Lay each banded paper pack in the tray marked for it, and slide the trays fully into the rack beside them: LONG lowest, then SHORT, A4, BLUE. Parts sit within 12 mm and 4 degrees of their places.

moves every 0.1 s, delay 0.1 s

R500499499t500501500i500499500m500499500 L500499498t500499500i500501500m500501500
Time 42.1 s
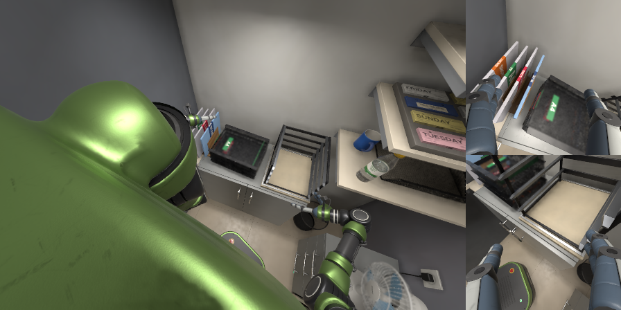C558 R593712308471566569594506534126t500425646i512574647m488574647e565658217 L453665413527562574595473488126t500575645i512426647m488426647e455659298

R499499499t500509500i500491500m500491500 L504499498502501503500t500491500i500509500m500509500
R497500499500500499500t500512500i500488500m500488500 L509500498506503509500t500488500i500512500m500512500
R495500498500500498500t500511500i500489500m500489500 L517502498511506516500t500489500i500511500m500511500
R494501498499500498500t500510499i500490499m500490499 L525503497516509523500t500489500i500511500m500511500
R494500498499500498500t500511500i500489500m500489500 L529503497519512528500t500489500i500511500m500511500
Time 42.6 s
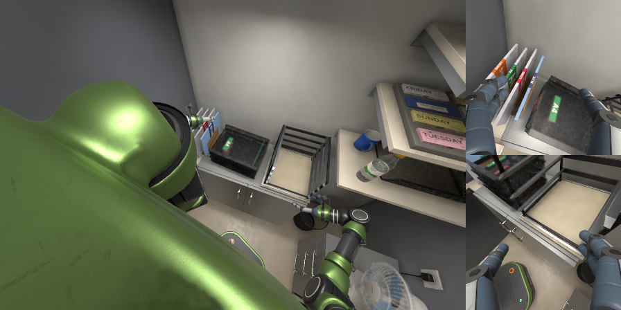C558 R593712308471566569594505534109t500436646i512562647m488562647e564659217 L455666413524560576597480485110t500564646i512437647m488437647e457660297

R494500499499499498500t500511500i500489500m500489500 L532503497521514530500t500489500i500511500m500511500
R494500499499499497500t500512500i500488500m500488500 L533503497521516531500t500489500i500511500m500511500
R494500499t500511500i500489500m500489500 L533504497521517531500t500489500i500511500m500511500
R493500499499500497500t500511500i500489500m500489500 L532504498521518531500t500489500i500511500m500511500
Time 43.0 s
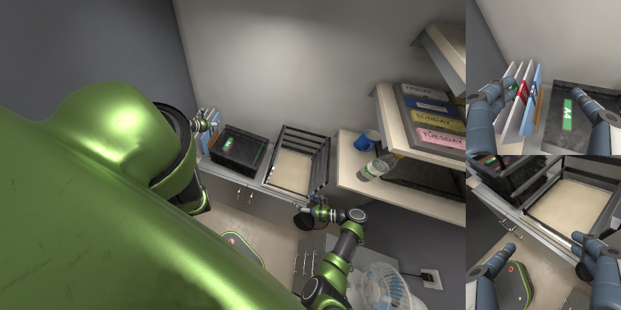C558 R591712308472568568594504535085t500448646i512550647m488550647e562659217 L464667413519549585595514471086t500552646i512449647m488449647e461661291

R493500499t500511500i500488500m500488500 L531504498521519531500t500489500i500511500m500511500
R493501498499500498500t500512500i500488500m500488500 L530504498520520530500t500489500i500512500m500512500
R493500498499499498500t500512500i500488500m500488500 L530504497520520530500t500488500i500512500m500512500
R494501498499499497500t500512500i500488500m500488500 L529504498519521529500t500488500i500512500m500512500
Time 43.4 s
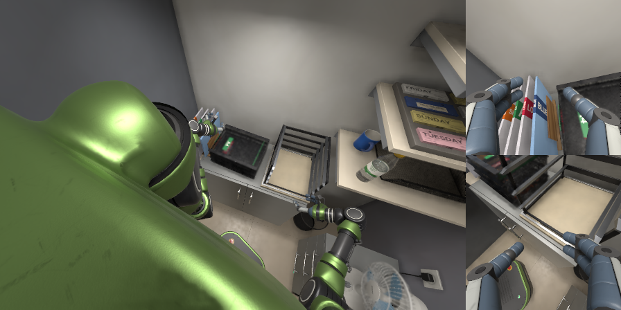C558 R589713308474570567594501535055t500463646i512535647m488535647e560660215 L475668413523534591573555461057t500537646i512464647m488464647e464662286

R494500499t500509500i500492500m500492500 L529504498519522529500t500487500i500513500m500513500
R494500499499500497500t500510497i500492498m500492498 L529504499518523529500t500487500i500513500m500513500
R494498499499500497500t500504500i500496500m500496500 L528504498518523529500t500497499i500502499m500502499
R495497499499500496500t500508498i500493499m500493499 L528503499517524529500t500489497i500508498m500508498
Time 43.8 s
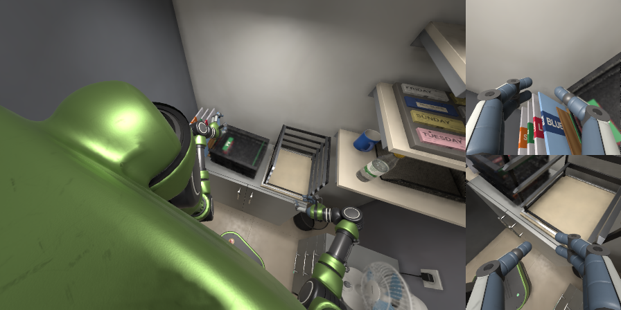C558 R587713308475571566594499535035t500474645i512526647m488526647e559660215 L484669413533525591547579461031t500524646i512476647m488476647e464662286

R496496498499499496500t500517494i500486496m500486496 L528503499517524529500t500496500i500505500m500505500
R496495498499499496500t500504499i500496499m500496499 L527502499516525529500t500489497i500509498m500509498
R496495498498499496500t500495502i500503501m500503501 L527503499516525529500t500481492i500515495m500515495
R496495498498499495500t500490504 L527502499515525529500t500497499i500503499m500503499
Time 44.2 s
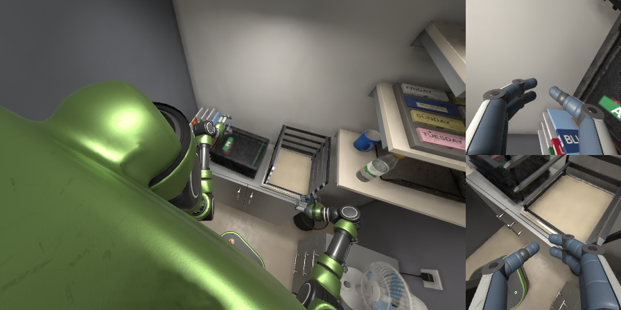C558 R586712308478573565593496536011t500487641i512515644m488515644e558661214 L493670413549522585510595470017t500517645i512483646m488483646e465662287

R496495498498499495500i500505502m500505502 L527502500515525529500t500492497i500507498m500507498
R497495498498499495500 L527502500514526529500t500512505i500493503m500493503
R497495498498499495500 L527502500514526529500i500494503m500494503
R497495498498500495500 L527501500514527529500
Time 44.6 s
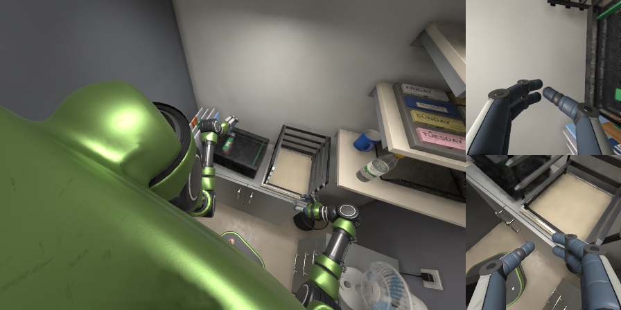C558 R585711308481575563593492537027t500477645i512522647m488522647e556661213 L502671413563526573474596488001t500508642i512490644m488490644e466662290

R496495498498500495500 L527501499513526529500
R496495498499499495500 L527501500513526529500
R496495498499499495500 L527501500512526529500
R497495498499499496500 L527501500512526529500
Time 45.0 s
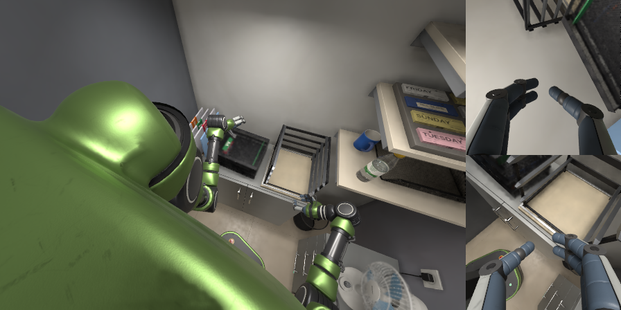C558 R584710307485578561592488538028t500477645i512522647m488522647e555661212 L510672412572538558446583513016t500517645i512484647m488484647e468661295

R497496499498499496500 L528500500511526530500
R497496499 L528500499511526530500
R498496499499500497500 L528500499511526530500
R498497498499500497500 L528500500510526530500
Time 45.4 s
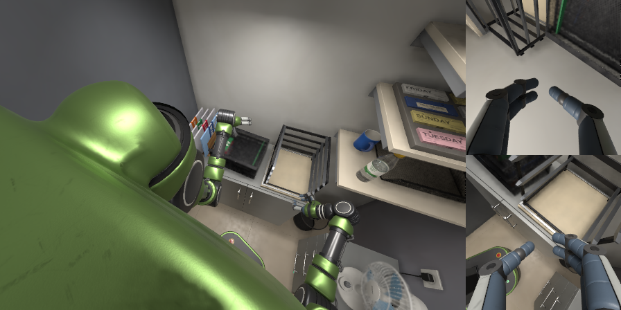C558 R583709307488579560591485539028t500477645i512522647m488522647e554661211 L519673412572555543430559540017t500518645i512484647m488484647e472659301

R499497498499500497500 L528501500510526531500
R498497498 L529500500510525531500
R498497498499499498500 L529501499510525531500
R498497498499499498500 L529500498510524532500
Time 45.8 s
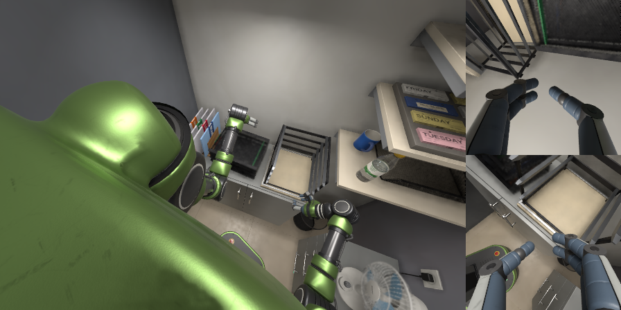C558 R582708307490580559590482539028t500477645i512522647m488522647e553661211 L529675412559575530432526568017t500518645i512484647m488484647e479656308

R498497498499499498500 L529500499509524532500
R499497498499500498500 L529501498509524533500
R499497498499500498500 L530501499509523533500
R499497498499500497500 L530501498509523532500
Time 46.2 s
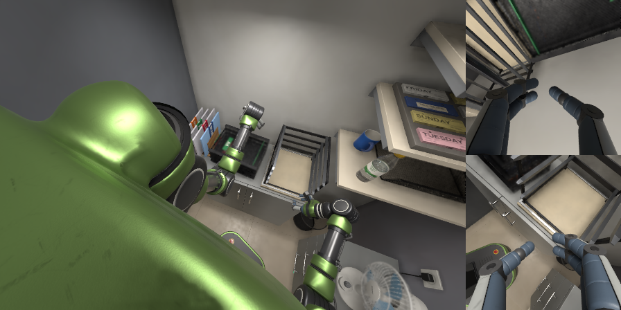C558 R582707307491581558590481540028t500477645i512522647m488522647e553662211 L536675412541588526445501583017t500518645i512484647m488484647e484654311

R498497499 L529501498509522532500
R498497499 L526501498508519529500
R498497499499500498500 L521501498507515524500
L514500498505510516500
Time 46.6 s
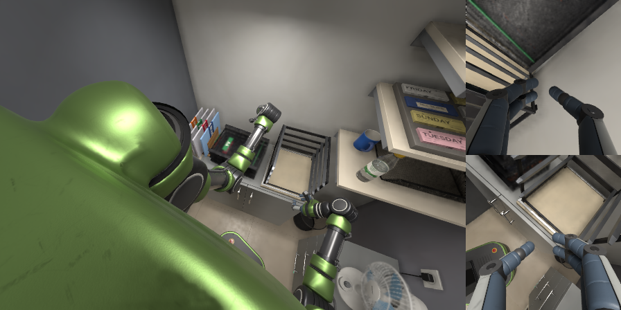C558 R581706307493582557589479540028t500477645i512522647m488522647e552662210 L545676412512595529473475593017t500518645i512484647m488484647e494650313

L507500498503506509500
hold
hold
hold
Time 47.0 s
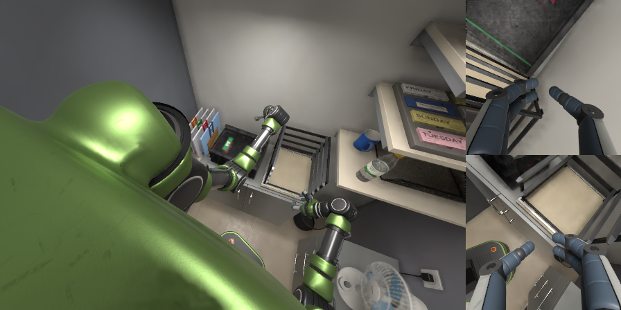C558 R581706307494582556589478541028t500477645i512522647m488522647e552662210 L548677412504595531483470594017t500518645i512484647m488484647e495650313

hold
L500499499
hold
R499499498 L500498498
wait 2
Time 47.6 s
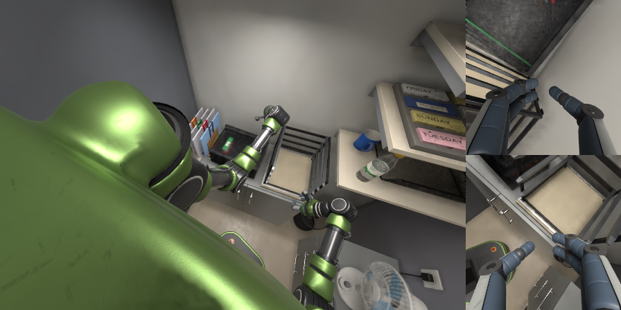C558 R581706307494582556589478541028t500477645i512522647m488522647e552662210 L548677412504595531483470594017t500518645i512484647m488484647e495650313

hold
hold
R500499499 B500501501
B497507506
L499499499 B491518516
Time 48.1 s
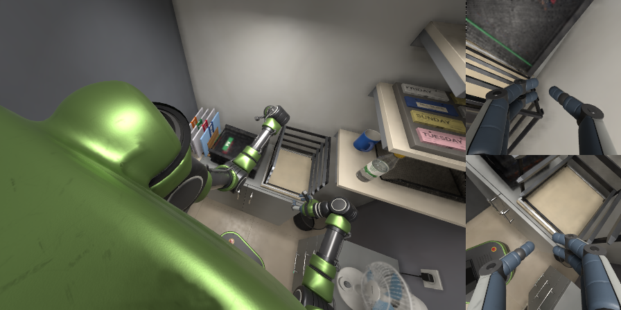C558 R581706307494582556589478541028t500477645i512522647m488522647e551662211 L548676412504595531483470594017t500518645i512484647m488484647e494650313

B485531527
B480542537
B476551545
R495499502500500499500 B472556550
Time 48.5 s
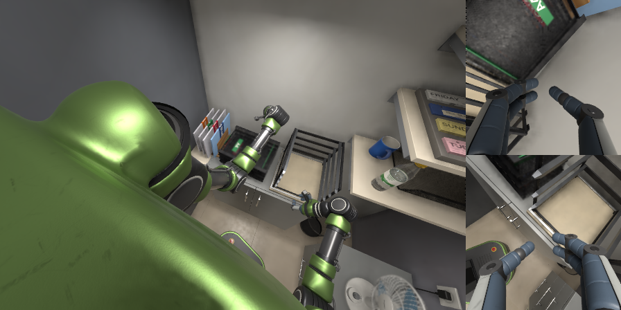C558 R579706307494582557589479541028t500477645i512522647m488522647e548662211 L546676413503595532483469594017t500518645i512484647m488484647e491650314

B471558552
B471558551
R502499496 B473554549
B476548544
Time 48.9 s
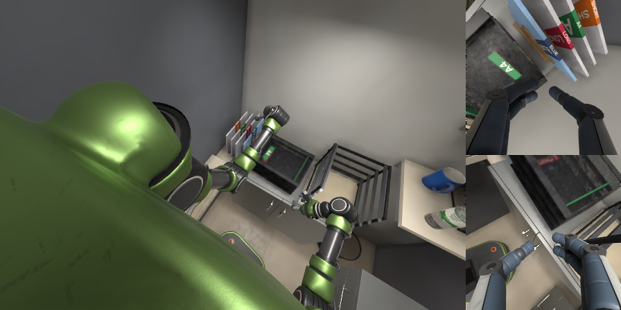C558 R581706306495582556589478541028t500477645i512522647m488522647e552662209 L548677411504595531483470594017t500518645i512484647m488484647e496650311

B480540537
B486530527
B492518516
hold
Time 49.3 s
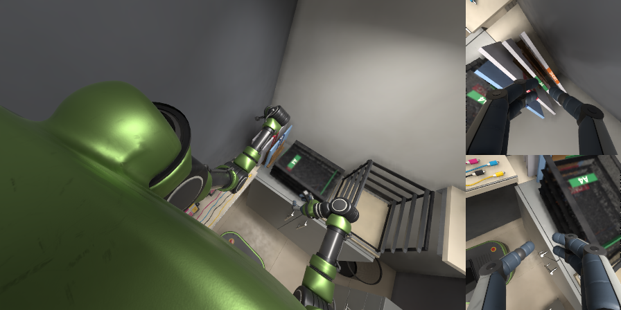C558 R583705306495582556589478541028t500477645i512522647m488522647e554662209 L549677411505595531483470594017t500518645i512484647m488484647e498650312

hold
hold
hold
hold
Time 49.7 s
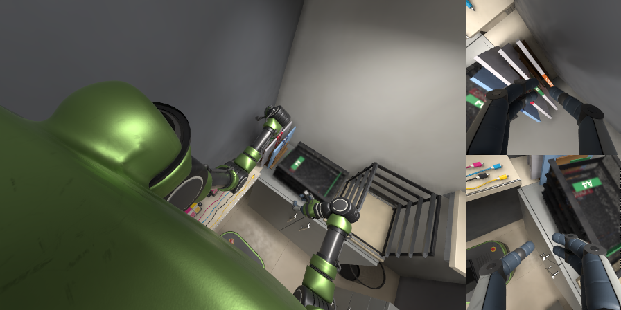C558 R582706306494582557589478540028t500477645i512522647m488522647e551662210 L548676412504595531483470594017t500518645i512484647m488484647e495650313

hold
hold
hold
hold
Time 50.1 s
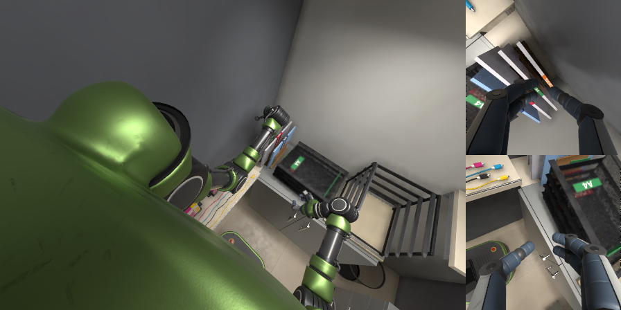C558 R581705306495582557589478541028t500477645i512522647m488522647e552662210 L548676412504595531483470594017t500518645i512484647m488484647e496650312

hold
hold
hold
hold
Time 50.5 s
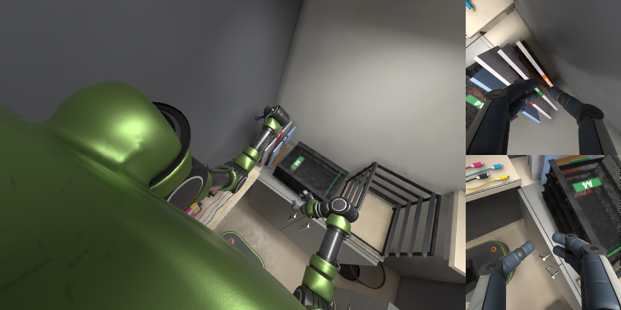C558 R581706307494582557589478541028t500477645i512522647m488522647e551662210 L548676412504595531483470594017t500518645i512484647m488484647e495650313

hold
R499503499e501504502 L499503499e501503501
R500511499e501511502 L500511499e501511501
R500521499e501520502 L500520499e501519501
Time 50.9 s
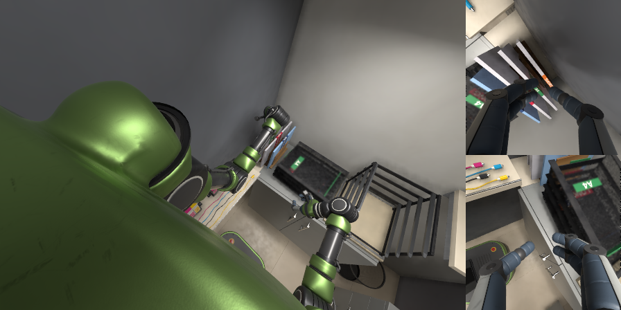C558 R581706306495582557589478541028t500477645i512522647m488522647e552662210 L548676412504595531483470594017t500518645i512484647m488484647e496650313

R500526499e501526501 L500526499e501525501
R500526499e501528501 L500526499e501527501
R500520499e501522501 L499520499e501522501
hold
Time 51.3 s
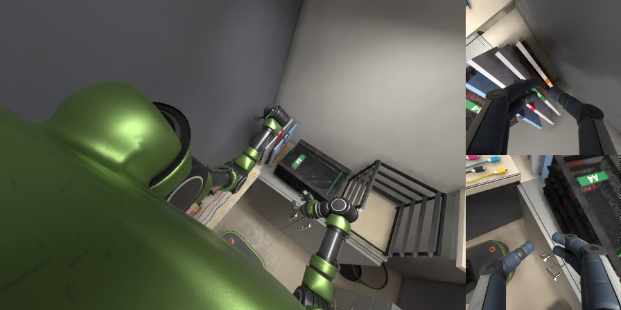C558 R581706307495582557589478541028t500477645i512522647m488522647e552662210 L548677412504595531483470594017t500518645i512484647m488484647e495650313

hold
hold
R499500499
hold
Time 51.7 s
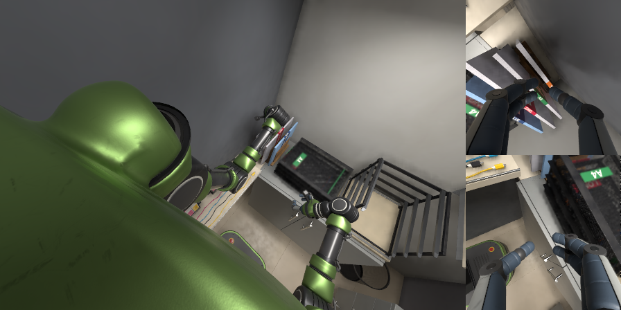C558 R581705306495582557589478540028t500477645i512522647m488522647e552662210 L548676412504595531483470594017t500518645i512484647m488484647e495650313

L500499499
hold
R499498505499500497500 L502499500499497499500
R497494518497499491500 L507501503497492496500
R495489537493497483500 L514503507493485492500
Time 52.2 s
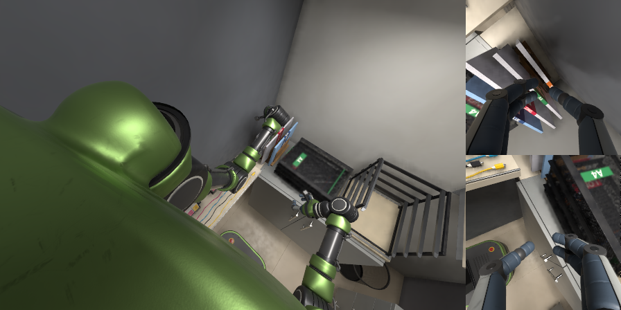C558 R581706307495582556589478541028t500477645i512522647m488522647e552662210 L548676412504595531482470594017t500518645i512484647m488484647e495650313

R493484556490496475500 L522505511490477487500
R492480572487495468500 L527506514487471484500
R490477580486494464500 L530506516485468483500
R489477581486494463500 L529506516485467483500
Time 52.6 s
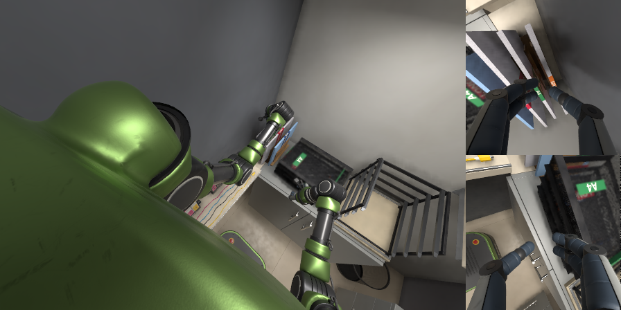C558 R580702321512587548580463547028t500477645i512522647m488522647e554659223 L554678415509597524461482590017t500518645i512484647m488484647e501643320

R488478576487494465500 L527506514486469483500
R490487562489495471500 L522511510488474486500
R493502539493497481500 L515518505492483491500
R496512518 L508521501496491495500
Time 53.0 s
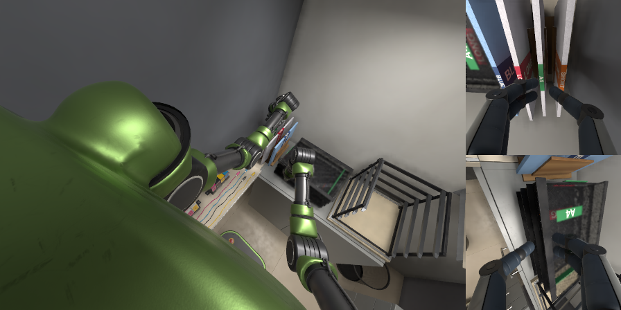C558 R578696346544582536558444559028t500477645i512522647m488522647e551645252 L564682419522597512430506571017t500518645i512484647m488484647e510628332

R499513505 L503516499
hold
hold
hold
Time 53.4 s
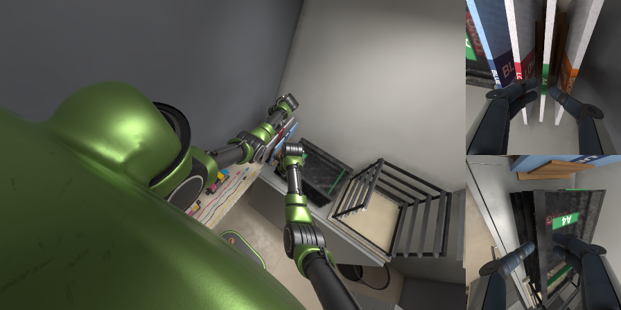C558 R577700350548581535554442561028t500477645i512522647m488522647e550643255 L565687420524597511427510567017t500518645i512484647m488484647e511627333

hold
R503508501
R506516502
R509522504
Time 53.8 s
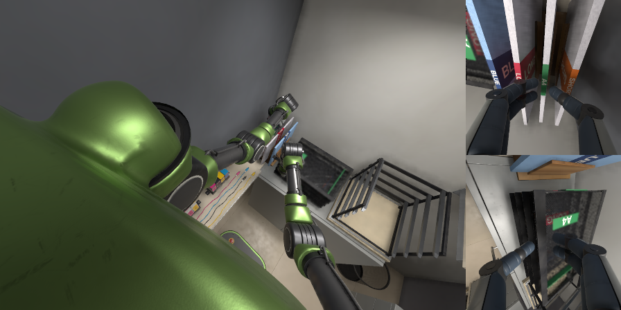C558 R578701350548581535554442561028t500477645i512522647m488522647e551643255 L565687420524596511427510567017t500518645i512484647m488484647e511627333

R509523504t500504500i500495500m500495500
R508522504t500505500
R507519504i500494500m500494500
R504514502500499500500t500505500i500499500m500494500
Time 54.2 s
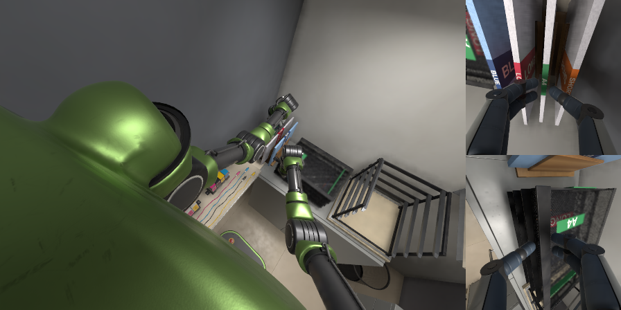C558 R580708352548581535554442561023t500480645i512520647m488519647e551641257 L565687420524596512427510567017t500518645i512484647m488484647e511627333

R503509500t500505500m500500499
R501504499t500505500m500501500
R501503498t500505500m500503500
Rt500505500
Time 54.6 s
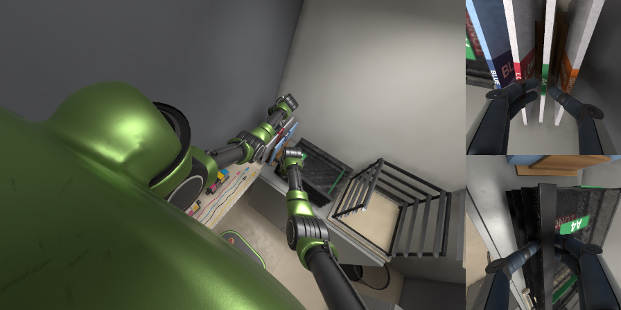C558 R581712352548581535554442561015t500485645i512518647m488517646e552639259 L565687420524596511427510567017t500518645i512484647m488484647e511627333

Rt500502499i500497499m500498499
Rt500503498i500494498m500495498 L500499498
R500499499t500504498i500493498m500494498
Rm500495499
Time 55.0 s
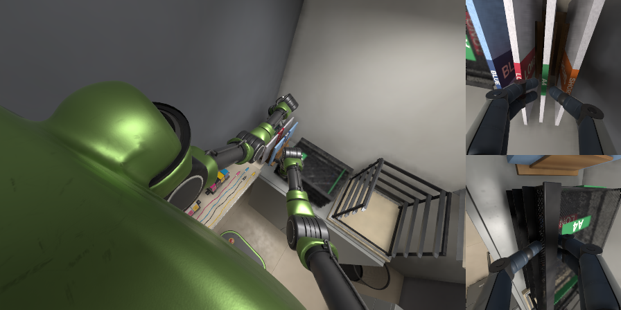C558 R581712353547581535554442561010t500489645i512517646m488516646e552639259 L565687420524596511427510567017t500518645i512484647m488484647e511627333

R500498497t500504498i500496499
R499498486501494500500t500504498m500496499
R498498473501488500500t500505498i500497499m500495499
R497498456500480500500t500506498i500496499
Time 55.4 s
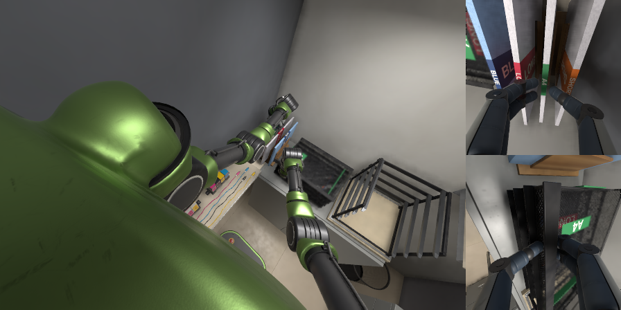C558 R581712351546581536552442563005t500491643i512513645m488513645e552640258 L565687420524596511427510567017t500518645i512484647m488484647e511627333

R498498445500474500500i500495499m500495499
R499498441499470500500t500507497i500494498m500494498
R500498442498468501500t500508497i500493498m500494498
R502498445496468501500t500509496i500492497m500494498
